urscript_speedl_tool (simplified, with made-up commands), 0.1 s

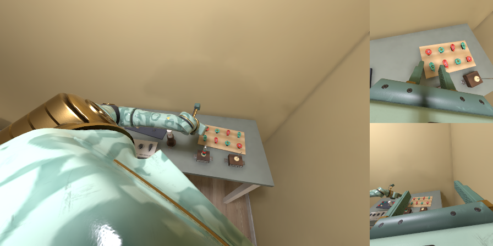R 435 241 -40, 7 7 100, 100 -1 -7, 110. L 88 519 413, 42 74 53, 78 0 -62, 37. Base. Head 45 50. Camera 685, 0 77 64, 100 0 0

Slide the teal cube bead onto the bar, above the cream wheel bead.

right: speedl(in_tool([0.000, 0.000, 0.000, 0.00, 0.00, 0.00]), a=5)
right: rq_move(0)
left: speedl(in_tool([-0.027, -0.246, -0.021, 0.19, 0.03, -0.18]), a=5)
left: rq_move(168)
set_base([0.000, 0.000, 0.00])
set_head([0.00, 0.00])
